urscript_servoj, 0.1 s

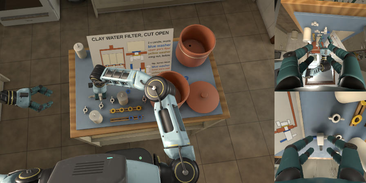R joints 94 -1 -120 68 -68 55 57, 489 68 893, -1 17 -99, -100 -7 0, 35, tips 19 -25 131, 19 26 131, -19 26 131, -19 -26 131. L joints 27 80 -34 98 -45 73 6, 434 283 1024, 5 -81 -58, 100 7 -1, 36, tips 19 26 131, 19 -26 131, -19 -26 131, -19 26 131. Torso joints 746. Base. Camera 115 -99 1941, 32 -3 -95, -11 -99 0
servoj([1.6365, -0.0112, -2.0962, 1.1908, -1.1897, 0.9645, 0.9939]) # right
rq_move(175) # right
set_thumb([0.019, -0.025, 0.131]) # right
set_index([0.019, 0.026, 0.131]) # right
set_middle([-0.019, 0.026, 0.131]) # right
set_ring([-0.019, -0.026, 0.131]) # right
servoj([0.4653, 1.3983, -0.5950, 1.7082, -0.7897, 1.2679, 0.0981]) # left
rq_move(172) # left
set_thumb([0.019, 0.026, 0.131]) # left
set_index([0.019, -0.026, 0.131]) # left
set_middle([-0.019, -0.026, 0.131]) # left
set_ring([-0.019, 0.026, 0.131]) # left
set_torso([0.746])
set_base([0.000, 0.000, 0.0000])

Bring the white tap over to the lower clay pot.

servoj([1.6391, -0.0096, -2.0971, 1.2004, -1.1920, 0.9617, 0.9982]) # right
rq_move(174) # right
set_thumb([0.019, -0.026, 0.132]) # right
servoj([0.4660, 1.3972, -0.5952, 1.7071, -0.7901, 1.2687, 0.0980]) # left
set_base([0.000, 0.000, -0.0001])
